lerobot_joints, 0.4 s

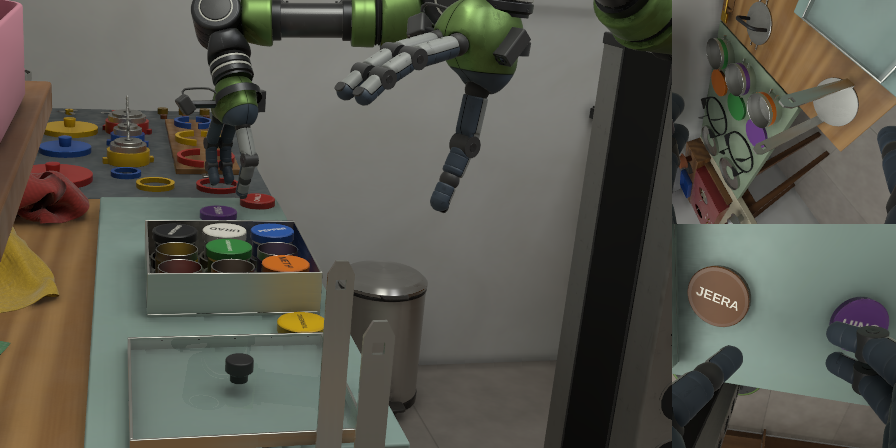R joints 11 2 85 36 -105 65, 441 -228 92, 0 0 -100, 29 -96 0, 57, tips 0 -37 145, 12 37 146, -12 36 146. L joints 26 -23 138 0 -111 0, 369 360 286, 62 31 -72, -65 -31 -69, 126, tips 0 75 145, 12 -74 147, -12 -74 147. Torso joints 826. Base. Camera 606 1109 457, -23 -93 -30, -97 22 7
{"right_j1.pos": 11.1, "right_j2.pos": 1.6, "right_j3.pos": 85.0, "right_j4.pos": 35.9, "right_j5.pos": -104.7, "right_j6.pos": 65.5, "right_grip.pos": 45, "right_thumb_x.pos": 0.0, "right_thumb_y.pos": -37.3, "right_thumb_z.pos": 144.8, "right_index_x.pos": 11.5, "right_index_y.pos": 36.7, "right_index_z.pos": 146.3, "right_middle_x.pos": -11.5, "right_middle_y.pos": 36.3, "right_middle_z.pos": 146.3, "left_j1.pos": 25.6, "left_j2.pos": -23.0, "left_j3.pos": 137.6, "left_j4.pos": -0.2, "left_j5.pos": -110.5, "left_j6.pos": 0.1, "left_grip.pos": 100, "left_thumb_x.pos": 0.0, "left_thumb_y.pos": 75.2, "left_thumb_z.pos": 145.4, "left_index_x.pos": 11.5, "left_index_y.pos": -74.1, "left_index_z.pos": 146.5, "left_middle_x.pos": -11.5, "left_middle_y.pos": -74.1, "left_middle_z.pos": 146.5, "t1.pos": 826.2, "forward.pos": 0.0, "left.pos": 0.0, "turn_left.pos": 0.0}

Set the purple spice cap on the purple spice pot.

{"right_j1.pos": 21.4, "right_j2.pos": 5.1, "right_j3.pos": 80.6, "right_j4.pos": 34.3, "right_j5.pos": -105.9, "right_j6.pos": 61.7, "right_grip.pos": 45, "right_thumb_x.pos": 0.0, "right_thumb_y.pos": -37.3, "right_thumb_z.pos": 144.9, "right_index_x.pos": 11.5, "right_index_y.pos": 36.8, "right_index_z.pos": 146.2, "right_middle_x.pos": -11.5, "right_middle_y.pos": 36.3, "right_middle_z.pos": 146.4, "left_j1.pos": 25.7, "left_j2.pos": -23.1, "left_j3.pos": 137.6, "left_j4.pos": -0.2, "left_j5.pos": -110.5, "left_j6.pos": 0.1, "left_grip.pos": 100, "left_thumb_x.pos": 0.0, "left_thumb_y.pos": 75.2, "left_thumb_z.pos": 145.4, "left_index_x.pos": 11.5, "left_index_y.pos": -74.1, "left_index_z.pos": 146.5, "left_middle_x.pos": -11.5, "left_middle_y.pos": -74.1, "left_middle_z.pos": 146.5, "t1.pos": 826.2, "forward.pos": 0.0, "left.pos": 0.0, "turn_left.pos": 0.0}
